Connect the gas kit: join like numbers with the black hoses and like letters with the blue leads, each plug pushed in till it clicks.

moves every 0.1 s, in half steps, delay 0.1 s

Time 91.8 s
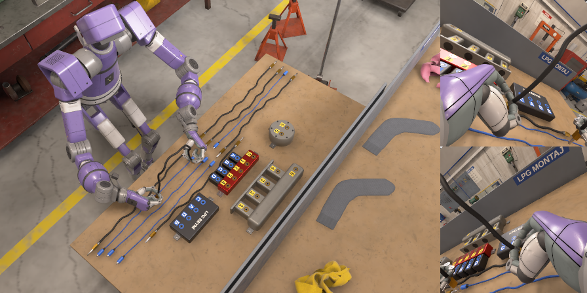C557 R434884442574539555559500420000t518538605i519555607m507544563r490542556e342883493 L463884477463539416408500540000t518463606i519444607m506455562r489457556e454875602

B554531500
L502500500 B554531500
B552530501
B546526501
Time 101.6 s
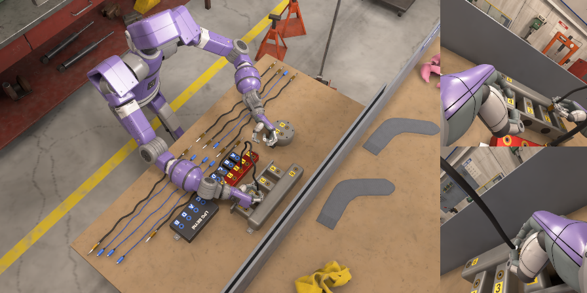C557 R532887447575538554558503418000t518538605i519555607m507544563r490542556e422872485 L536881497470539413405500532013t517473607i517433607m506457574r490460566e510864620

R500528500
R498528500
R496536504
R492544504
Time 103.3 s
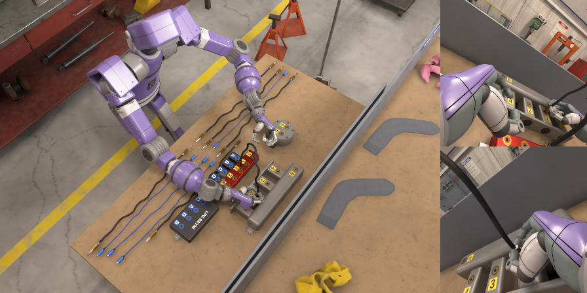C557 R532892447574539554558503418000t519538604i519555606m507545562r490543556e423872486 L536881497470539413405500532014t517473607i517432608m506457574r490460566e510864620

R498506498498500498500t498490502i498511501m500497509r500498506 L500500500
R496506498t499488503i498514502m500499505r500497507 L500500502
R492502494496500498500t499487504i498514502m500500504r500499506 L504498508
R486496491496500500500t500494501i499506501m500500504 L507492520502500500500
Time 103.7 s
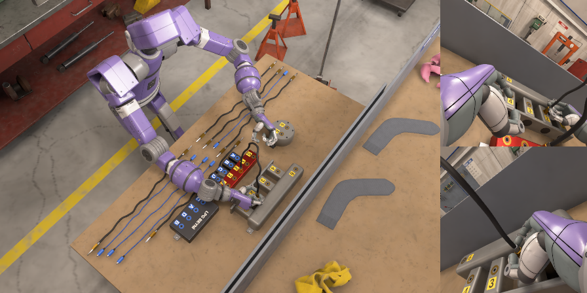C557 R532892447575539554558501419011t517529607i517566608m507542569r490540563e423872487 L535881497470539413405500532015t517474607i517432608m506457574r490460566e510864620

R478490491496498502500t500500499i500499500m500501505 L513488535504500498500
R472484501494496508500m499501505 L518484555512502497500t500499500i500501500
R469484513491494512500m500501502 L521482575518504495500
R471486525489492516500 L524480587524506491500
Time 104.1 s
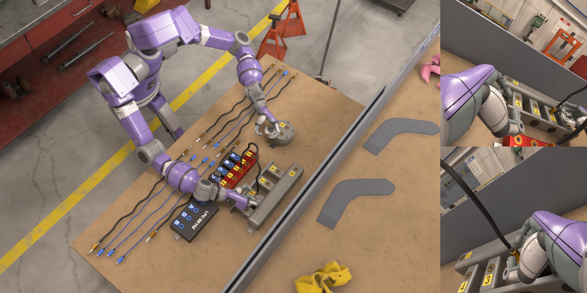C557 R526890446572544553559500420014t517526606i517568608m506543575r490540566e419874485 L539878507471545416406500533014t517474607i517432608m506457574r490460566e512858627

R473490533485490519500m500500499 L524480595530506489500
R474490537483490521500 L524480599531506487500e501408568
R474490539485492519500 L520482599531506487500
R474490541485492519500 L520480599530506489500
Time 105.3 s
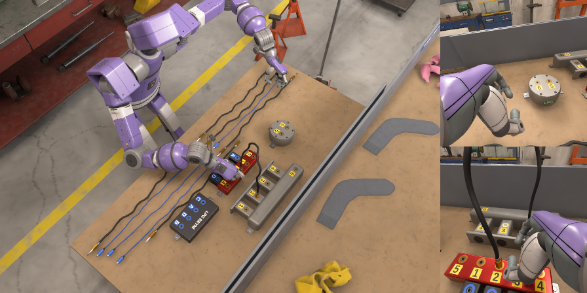C557 R508886471537585538572500430014t517527606i517567608m506543574r490540566e405877481 L552869573482591463411500545013t517473607i517433608m506457574r490460566e500820664

R476498551481494519500 L524506595523506489500
R476500555481494519500e504494498 L528514593523508489500
R477502557481496517500e510494500 L536522592521508489500
R479504561481496517500 L544532586519508489500
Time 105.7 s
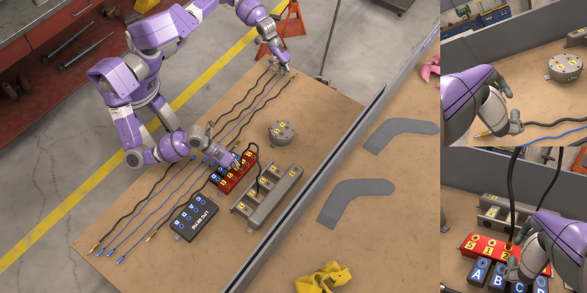C557 R502885482524594526575500433014t517527606i517567608m506543574r490540566e405877481 L558871594488597480413500550013t518473607i517433608m506457574r490460566e493815670

R481506565481496519500 L551540576519510489500
R483506563481496519500 L561544563517510489500
R485508563479496519500 L568548553514510491500
R487510558481498517500 L570546541512510493500
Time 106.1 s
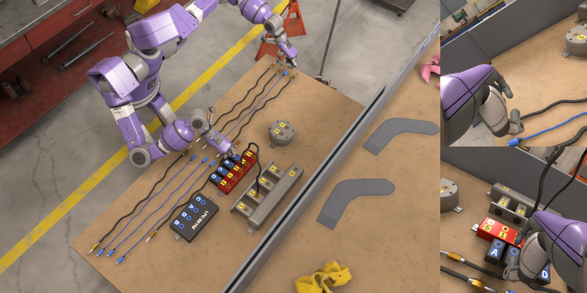C557 R497887495510599512576500435014t517527606i517567608m506543574r490540566e410877483 L570880610495600492417500556013t517473607i517433608m506457574r490460566e493815670

R488508554485498513500 L567540531510510492500
R492504538490498510500 L551530518508508492500
R495502524492500508500 L536518512
R498502510 L516506505502502496500
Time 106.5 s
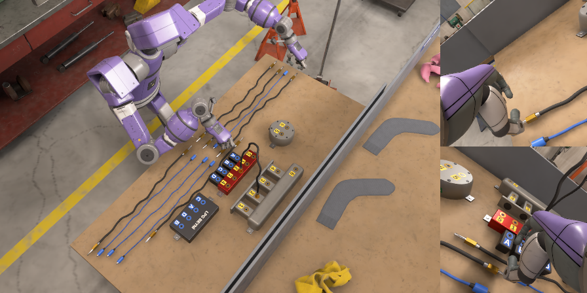C557 R494888504502600501577499436014t517527606i517567608m506543574r490540566e416877487 L583888616499600499421500561013t517473607i517433608m506457574r490460566e500821664

L506502500
L500500500
hold
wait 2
L490526494
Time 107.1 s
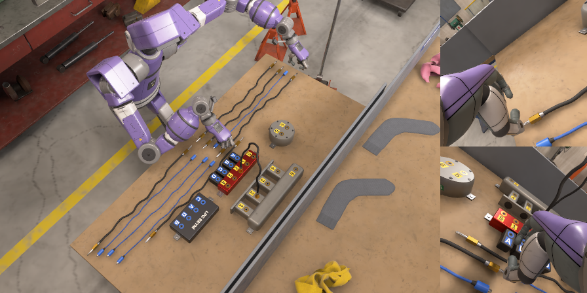C557 R494888505500600500577500436014t517527606i517567608m506543574r490540566e418877488 L584889617500600500421500561013t517473607i517433608m506457574r490460566e501822663

L480554489t500493497i501507497m500500499r500500499
L477572485t500499500i500502500m500500501r500500501
L479578487500498500500t500493498i501507498m500500499r500500499
L486568491t502485494i503514494m500500497r500500497
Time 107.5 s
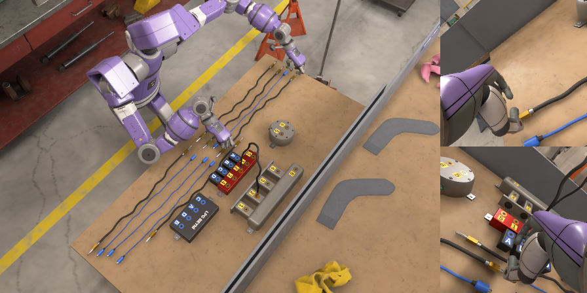C557 R494888505500600500577500436014t517527606i517567608m506543574r490540566e418877488 L581898615500600500421500561008t517469605i518437606m506457573r490460565e501824662

L494550498t500499501i500502501m500500501r500501500
L500528502t500501502i500502503m500500502r500500501
L500518500t499505504i499500505
Li499498502
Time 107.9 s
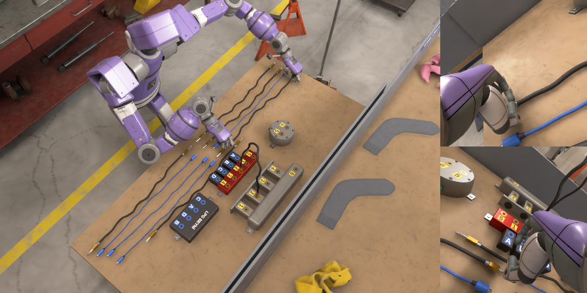C557 R494888505500600500577500436014t517527606i517567608m506543574r490540566e418877488 L580908614501600499421501561000t518462602i519442606m507457574r490460565e503827661

L498518504t500501505
Lt500501505
Lt500501506
hold
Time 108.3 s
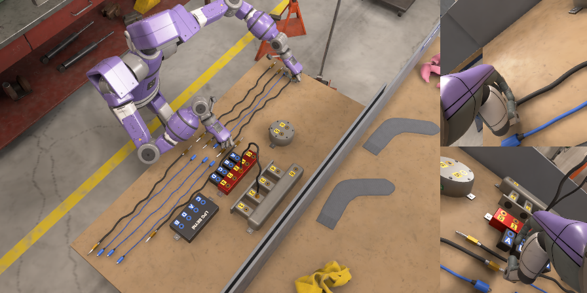C557 R494888505500600500577500436014t517527606i517567608m506543574r490540566e417877488 L580909613501600499420501561000t518458600i518440608m507457575r490460566e503827660

hold
L500510502
L498506502
Lt500506505i501504498
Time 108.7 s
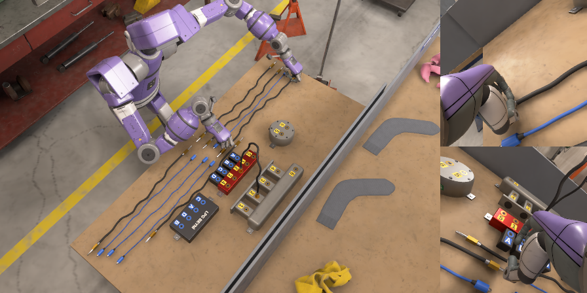C557 R494889505500600500577500436014t517527606i517567608m506543574r490540566e417877488 L580909613501600500421501561000t518456601i518439609m507457575r490460566e503827660

Lt501495499i503514492m500500497r500500498
L500510502t503485491i505523484r500500497
Lt502487493i503519488m500500497
Lt502487494i502515491m500500497r500500497
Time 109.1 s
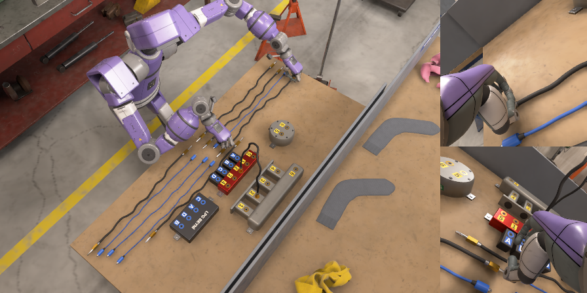C557 R494888505500600500577500436014t517527606i517567608m506543574r490540566e418877488 L580908614501600500421501561000t518456601i520445605m507457572r490460564e503827661

Lm500500497
L498508502t501493497i501508496m500500499r500500499
Lt500506502i499496501m500500503r500500503
Lt500515504i498488503m500500505r500500504
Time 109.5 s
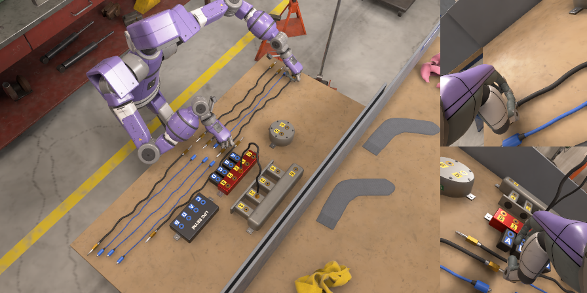C557 R494888505500600500577500436014t517527606i517567608m506543574r490540566e418877488 L580908613501600500420501561000t518456602i520446605m507457569r490460561e503827661

Lt500516505i498487503r500500504
L500502502t499517507i498490502
L500496502t499514505
L504472502t499504501
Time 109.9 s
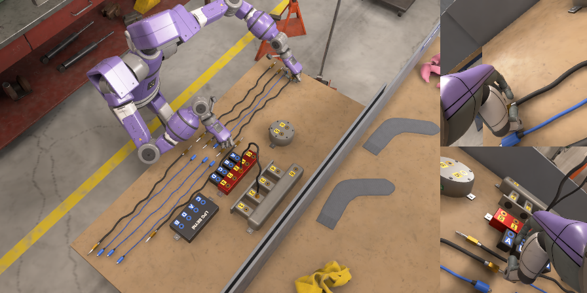C557 R494889505500600500577500436014t517527606i517567608m506543574r490540566e418877488 L579909614500600500421500561010t518471606i518434608m507457574r490460566e503827661

L506450504t500499499
L514432507
L520426511
L520438511
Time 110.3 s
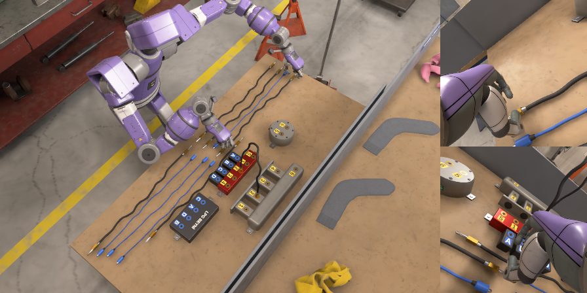C557 R494888505500600500577500436014t517527606i517567608m506543574r490540566e418877488 L581899615500600500421500561014t517474607i517433608m507457574r490460566e501824662

L516452509
L508476504
L504492502
hold
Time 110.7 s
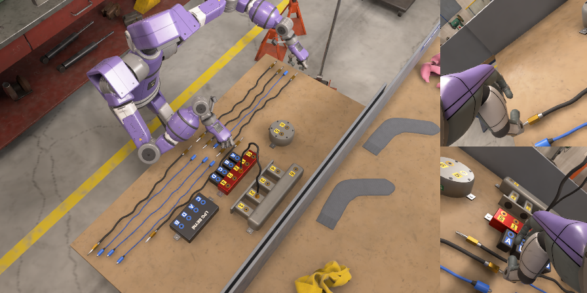C557 R494888505500600500577500436014t517527606i517567608m506543574r490540566e418877488 L584889616500600500421500561014t517474607i517433608m507457574r490460566e501822663

hold
hold
hold
L490528496500502502500t500499500i500501500
L480556491500504502500t500492497i501507497m500500499r500500499
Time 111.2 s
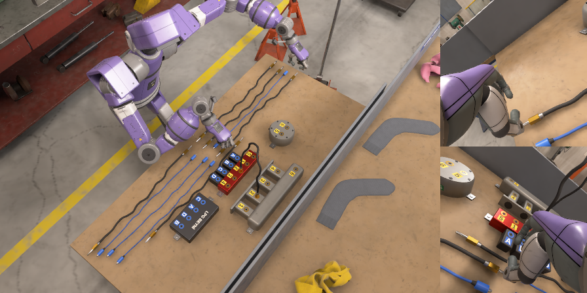C557 R494888505500600500577500436014t517527606i517567608m506543574r490540566e418877488 L584889617500600500421500561014t517474607i517433608m507457574r490460566e501822663

L474576489500504500500t500498500i500502500m499500500r500501500
L478576491500504500500t501493497i501507497m500500499r500500499
L486564493t502486494i503513494m500500497r500500497
L496546498t500501500i500502500m500500501r500499500
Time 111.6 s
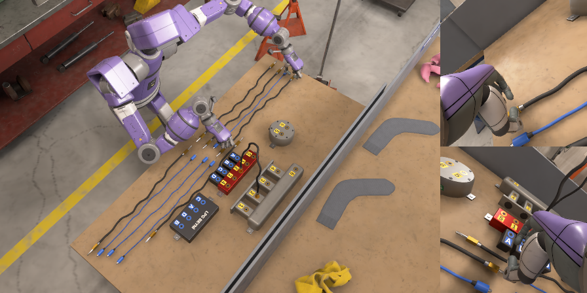C557 R494888505500600500577500436014t517527606i517567608m506543574r490540566e418877488 L579905614499600500423499563005t518468605i518438606m506457573r490460565e502825662

L500530500t500506503i499494503r500500501
L500520500m500500502
L498514502i498492504
Li499498501
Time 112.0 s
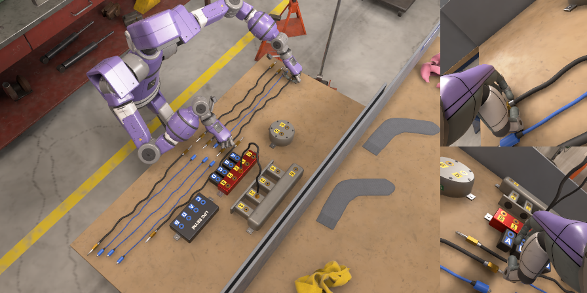C557 R494888505500600500577500436014t517527606i517567608m506543574r490540566e418877488 L579911614499600500423499563009t518470606i518436607m506457574r490460566e503828660

hold
hold
hold
Lt500495500i501505501
hold
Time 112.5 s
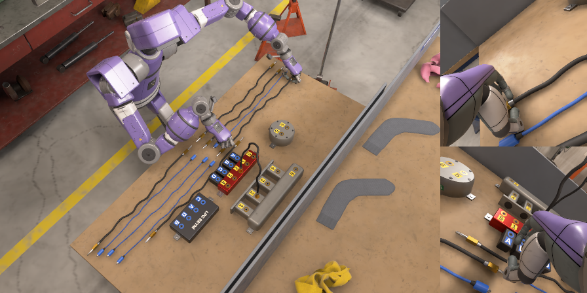C557 R494888505500600500577500436014t517527606i517567608m506543574r490540566e418877488 L579911614499600500423500563010t518471607i518436607m506457574r490460566e503828660

L500500500
Li500505500
Lt499499500i500505500
Lt499498500i500505500
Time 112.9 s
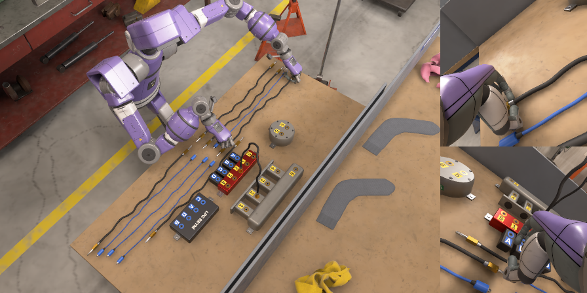C557 R494888505500600500577500436014t517527606i517567608m506543574r490540566e418877488 L579911614499600500423500563002t518466607i519441608m506457574r490460566e503828660

Lt500497497i501505497
Lt502485490i503514490m500500497r500500498
Lt504474482i506524481r500500497
Lt504473481i506525480m500500497
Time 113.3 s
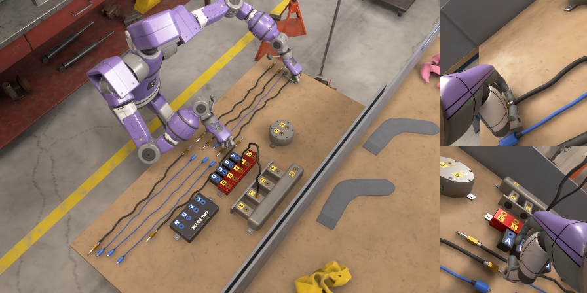C557 R494889505500600500577500436014t517527606i517567608m506543574r490540566e418877488 L579911614499600500423499563000t518465606i519444607m506457574r490460565e503828660

Lm500500497r500500497
Lm500500497r500500497
Lm500500497
Li506525481m500500497r500499497
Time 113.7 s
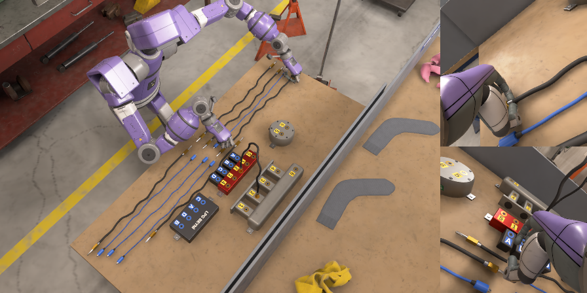C557 R494888505500600500577500436014t517527606i517567608m506543574r490540566e418877488 L579911614499600500423499563000t518463604i519445606m507457569r490460561e503828660

hold
Lt504474482m500500497r500499497
L500498500
L500494500
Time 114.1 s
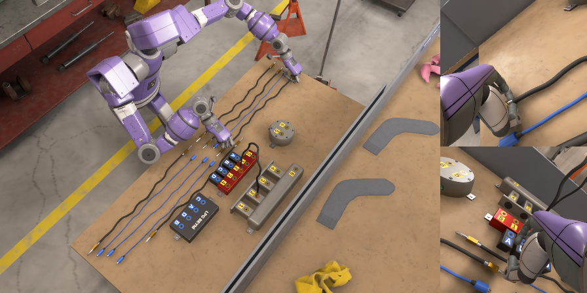C557 R494888505500600500577500436014t517527606i517567608m506543574r490540566e418877488 L579911614499600500423499563000t518463605i519445607m507457566r490459558e503828660

L500492500t504474481i506526480m500499498r500499499
hold
hold
hold
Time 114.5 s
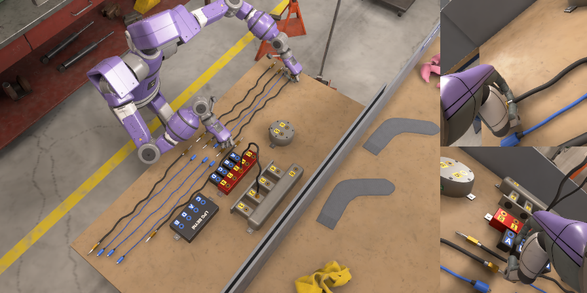C557 R494888505500600500577500436014t517527606i517567608m506543574r490540566e418877488 L579910614499600500423499563000t518463605i519444607m507456564r490458557e503828660

R502500500500498500500 L502496500
R502500498 L504494498
R504500496500498500500 L504494498
R504500496500498500500 L504494496
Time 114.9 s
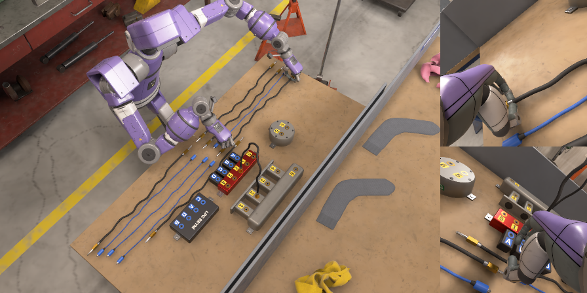C557 R494889505500600500577500437014t517527606i517567608m506543574r490540566e418877488 L580909614499600500423499563000t518463605i519444607m507456563r490458556e503828660

hold
L500498500500498500500
hold
hold
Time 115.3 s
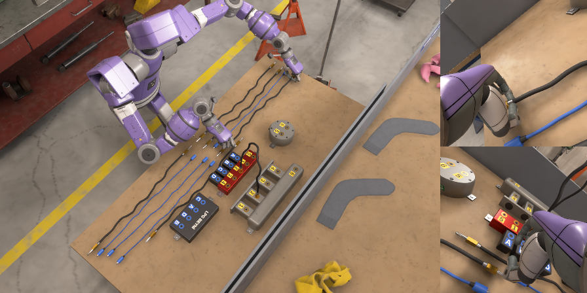C557 R495888505500600500578500437014t517527606i517567608m506543574r490540566e418877488 L580908614499600500422500563000t518463605i519444607m507456563r490458556e503828660

hold
B500504500
B500510500
L502502502 B500518500
B500524500
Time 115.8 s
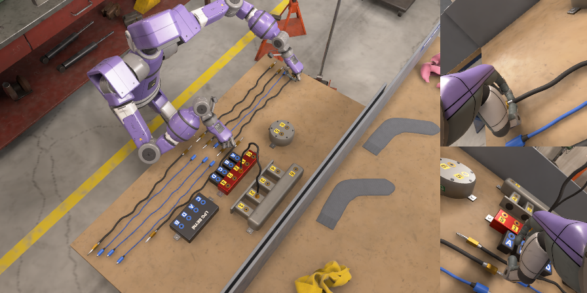C557 R496888505500600500578500437014t517527606i517567608m506543574r490540566e419877489 L581908615499600500422500563000t518463605i519444607m507456563r490458556e504827662

B500529500
B500532500
B500533500
B500532500
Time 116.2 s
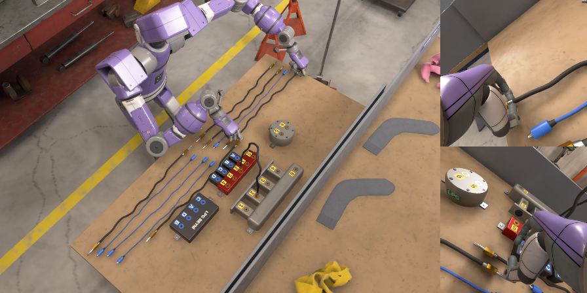C557 R503889515500600500578500437014t517527606i517567608m506543574r490540566e426877498 L588908624499600500422500563000t518463605i519444607m507456563r490458556e512828671

B500529499
B500525499
B500519500
B500512500
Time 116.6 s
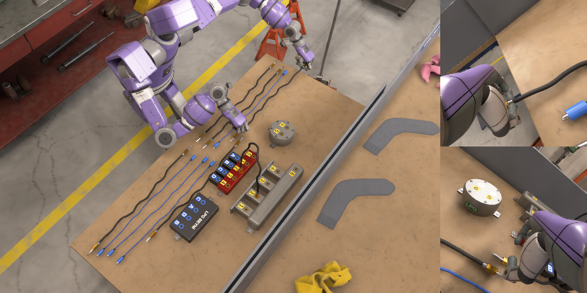C557 R511889525500600500578500437014t517527606i517567608m506543574r490540566e434877508 L597908634499600500422500563000t518463605i519444607m507456563r490458556e520828681

hold
hold
hold
hold
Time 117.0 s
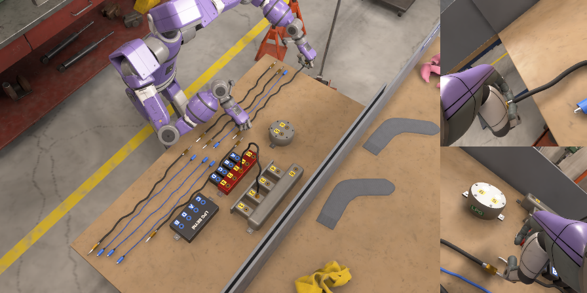C557 R513888527500600500578500437014t517527606i517567608m506543574r490540566e436877511 L599908636499600500422499563000t518463605i519444607m507456563r490458556e522828683

hold
hold
hold
R501526514t500502500i500497500
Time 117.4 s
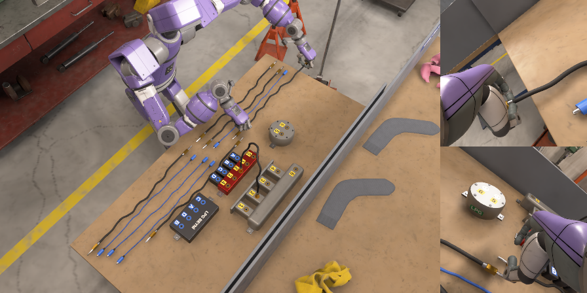C557 R513888527500600500578500437014t517527606i517567608m506543574r490540566e436877511 L598908636499600500422499563000t518463605i519444607m507456563r490458556e522828683

R503554528500502500500t500503499i500497499r500500499
R504576536500504500500t501511496i502489495m500500497r500501498
R505580532t500502500i500497499m500501500r500501500
R501568520t501508497i502491496m500500498r500500498
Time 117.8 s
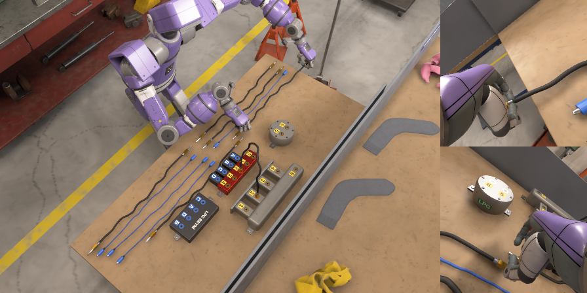C557 R514898532500600500577500436008t517530605i518563607m506543574r490540565e434881515 L598908636499600500422499563000t518463605i519444607m507456563r490458556e522828683

R500546506t500496502i500501503m500500502r500500501
R500532500t500500501i500498502e490504500
R500518500t500500502i500498503
R500508500500500500500i500496501
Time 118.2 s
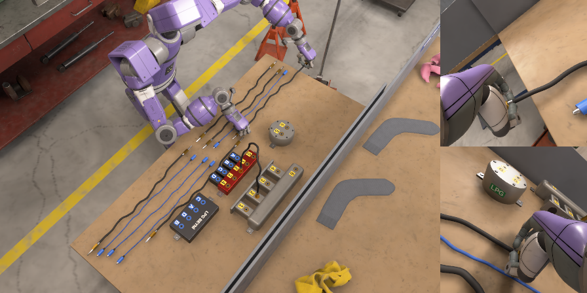C557 R514910535500600500577500436003t518533605i519559607m506543574r490540565e430884517 L598908636499600500422500563000t518463605i519444607m507456563r490458556e522828683

Rt500504500i500495500
Rt500505498i500495497
Rt502516491i503485490m500500498r500500498
Rt504526482i506477481m500500497r500500497
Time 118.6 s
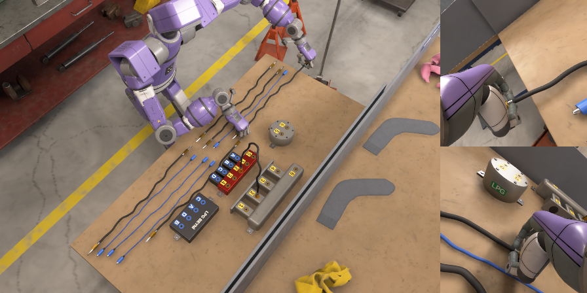C557 R514911535500600500577500436000t518535606i518556608m506543574r490541566e430884517 L598908636499600500422500563000t518463605i519444607m507456563r490458556e522828683

Rt504528480i506475479m500500497
R500496500m500500497r500500497
R500492500m500500497r500500497
R500492500m500500497
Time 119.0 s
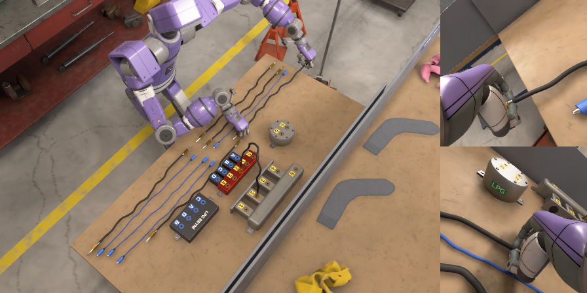C557 R514911535500600500576500436000t518537605i519555607m506543571r490541563e430884517 L598908636499600500422500563000t518463605i519444607m507456563r490458556e522828683

Rm500500497r500501497
Rm500500497
hold
Ri506474479m500500497r500501497
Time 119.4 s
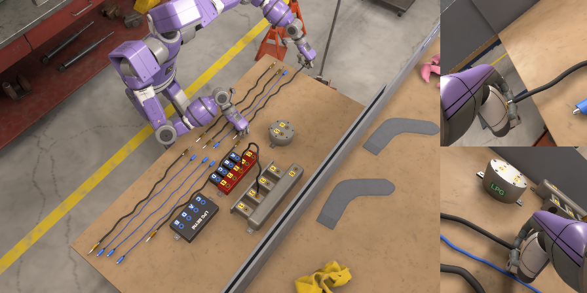C557 R514910535500600500576500436000t518538605i519556607m506543567r490541559e430884517 L598908636499600500422500563000t518463605i519444607m507456563r490458556e522828683

R500498500502500498500 L500498500498500502500
R500494500506500494500 L500496500494500504500
R500490502512500491500m500501498r500501499 L498494500488500509500
R502488502517500487500 L498492498483500513500
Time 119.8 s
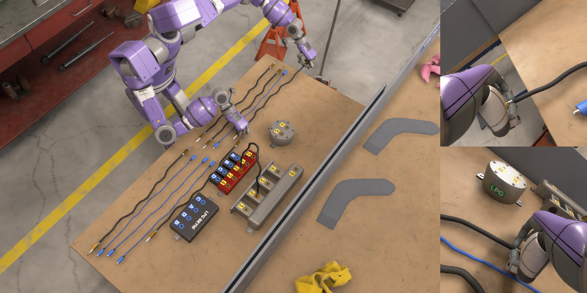C557 R514909535502600502577500436000t518538605i519556607m506543564r490542556e430884517 L598908636498600498422500563000t518463605i519444607m507456563r490458556e522828683

R502486502521500481500 L498488496479500517500
R502484502525500479500 L498486496475500521500
R504482504527500477500 L496484496473502523500
R506480506529500475500e462506494 L494484494471502523500
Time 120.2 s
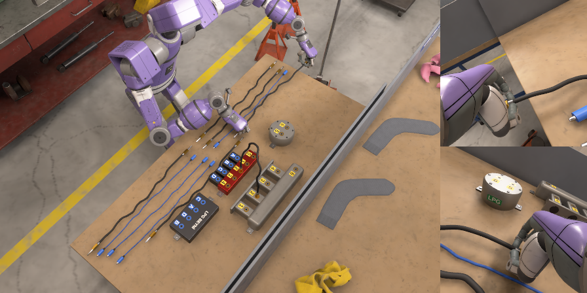C557 R515906536514597517577500436000t518538605i519556607m506544563r490543556e423886516 L597905635486597483422499563000t518463605i519445607m507456563r490458556e523829681

R508480508527500477500 L492482490471500523500
R508478508527500477500 L491478488473500523500
R506478504525500477500 L487478479475500521500
R504478496525502479500 L483476467475500519500
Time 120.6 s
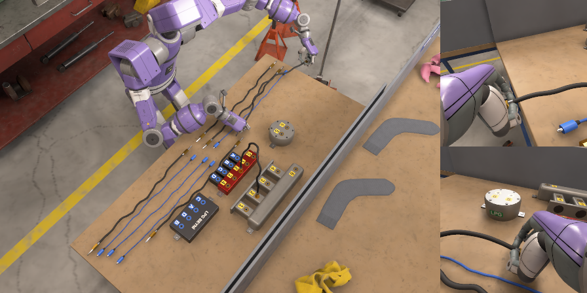C557 R517901538530588536577500436000t518538605i519556607m506544563r490543556e416887516 L595901632470588463423500564000t518463605i519445607m507456563r490458556e525833678

R503478482523504481500 L480476451481498517500
R499476468519504483500 L475476435485498513500
R496476458515506485500 L471474421488498509500
R494478454513508489500 L470472415492496506500
